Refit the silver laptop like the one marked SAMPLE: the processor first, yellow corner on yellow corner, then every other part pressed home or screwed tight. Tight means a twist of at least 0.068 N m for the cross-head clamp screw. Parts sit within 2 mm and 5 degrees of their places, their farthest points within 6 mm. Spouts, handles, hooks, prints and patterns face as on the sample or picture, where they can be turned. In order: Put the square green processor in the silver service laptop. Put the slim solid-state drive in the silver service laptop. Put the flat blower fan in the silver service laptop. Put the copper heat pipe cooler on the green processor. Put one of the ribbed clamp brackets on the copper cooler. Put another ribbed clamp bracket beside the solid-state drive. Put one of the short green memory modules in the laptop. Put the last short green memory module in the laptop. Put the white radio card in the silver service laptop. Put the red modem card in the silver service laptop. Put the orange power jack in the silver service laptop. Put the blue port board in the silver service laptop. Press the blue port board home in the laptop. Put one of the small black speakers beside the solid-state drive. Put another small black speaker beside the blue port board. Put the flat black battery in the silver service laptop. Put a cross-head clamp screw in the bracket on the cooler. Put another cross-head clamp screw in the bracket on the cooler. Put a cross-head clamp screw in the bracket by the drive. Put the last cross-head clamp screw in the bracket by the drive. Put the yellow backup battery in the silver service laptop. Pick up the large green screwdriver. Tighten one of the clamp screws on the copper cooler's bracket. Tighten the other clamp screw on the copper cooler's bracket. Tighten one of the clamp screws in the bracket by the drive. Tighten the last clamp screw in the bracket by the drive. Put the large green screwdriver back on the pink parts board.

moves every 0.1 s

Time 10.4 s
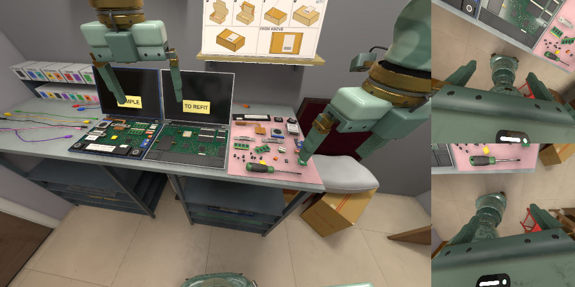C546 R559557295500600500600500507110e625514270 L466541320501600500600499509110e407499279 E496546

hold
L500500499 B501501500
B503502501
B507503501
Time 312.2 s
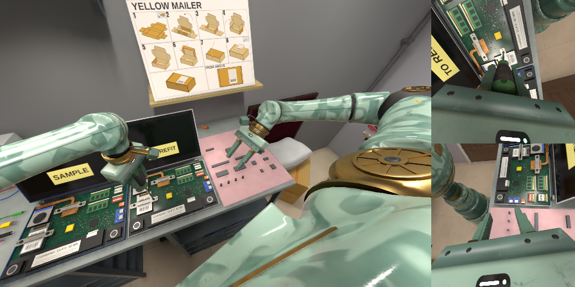C546 R517610330444571458441501581049e607545319 L439607308499600500479500402033e398545250 E464546

L500485499501496500500
L499485499500481500500
L498489499500464500500
L497493499500456500500
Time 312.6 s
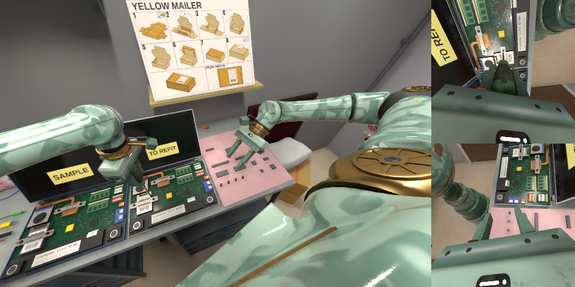C546 R517610330443571458441501581049e607545319 L439602308499600501508501400033e398539249 E464546

L495495498500453500500
L495496497500452500500
L495497497500451500500
L494498498500451500500
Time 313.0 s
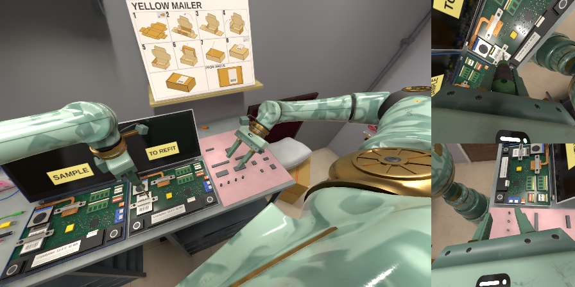C546 R517610330444571458441501581049e607545319 L437600307499600500572501431033e398531249 E464546

L494498498500452500500
L494498497500452500500
L494499497500452500500
L494499497500451500500
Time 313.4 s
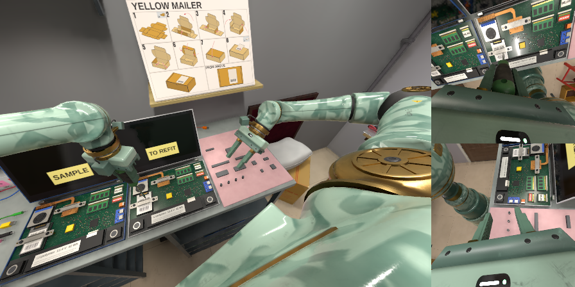C546 R517610330443571458441501581049e607545319 L434600306500600499600500497033e398525247 E464546

L494499497500452500500
L495499497500452500500
L495500498500452500500e507481499
L495500498500451500500e509480500
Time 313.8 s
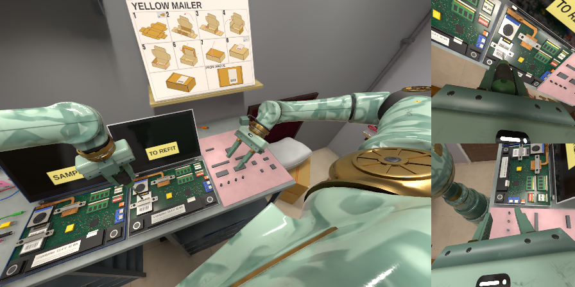C546 R517610330444571458441501581049e607545319 L432600305501600499576500565033e400517247 E464546

L494499497500452501500e502491498
L493500497500453501500e496498495
L493502497500458500500e495502496
L493505497500470500500e496502497
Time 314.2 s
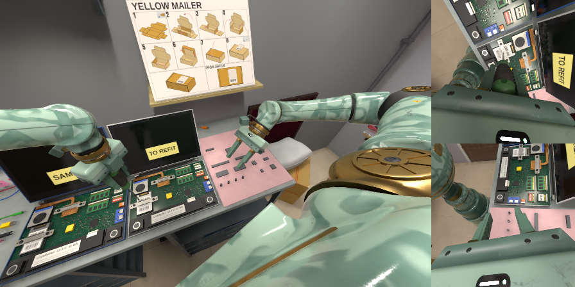C546 R517610330444571458441501581049e607545319 L429601304501600500516500599033e400515245 E464546

L493508497500483500500
L495506498500493500500
hold
hold
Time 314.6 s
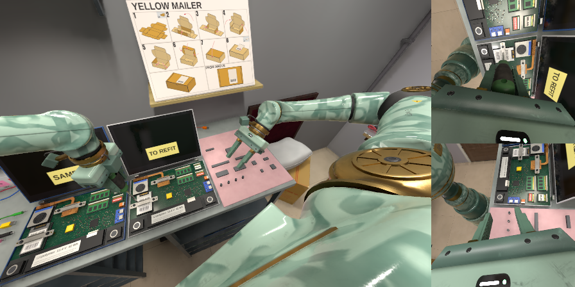C546 R517610330444571458441501581049e607545319 L427603304502600500501500600033e399516245 E464546

hold
L497500498500488500500
L492502496501476501500
L491503496501472501500
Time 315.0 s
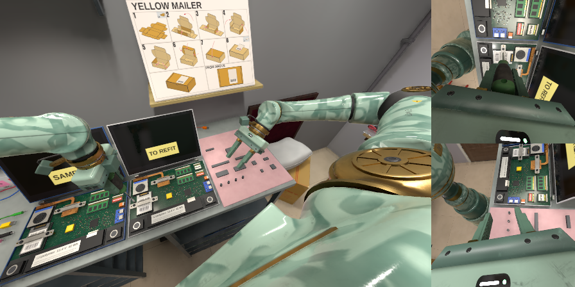C546 R517610330444571458441501581049e607545319 L425604303501600501478499597033e399515244 E464546

L493504496500475500500
L496504498500485500500
L499503499500495500500
L500504499
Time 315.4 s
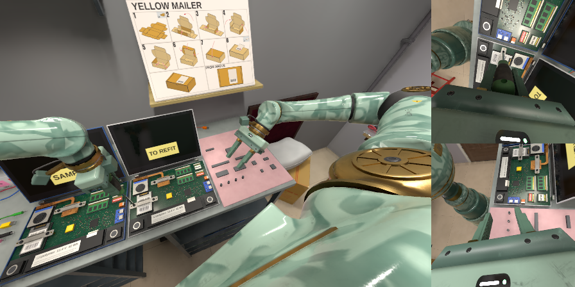C546 R517610330444571458441501581049e607545319 L423606302501600501459500591033e400514244 E464546

L500504500
L500502500
hold
hold
L500501500500500500500
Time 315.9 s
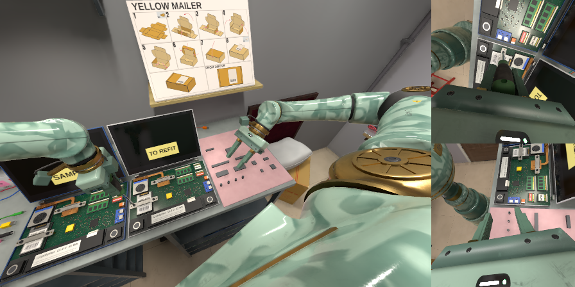C546 R517610330443571459441501581049e607545319 L423607302501600500459500591033e400514245 E464546

hold
hold
L500502499501501500500
L500503499501506500500
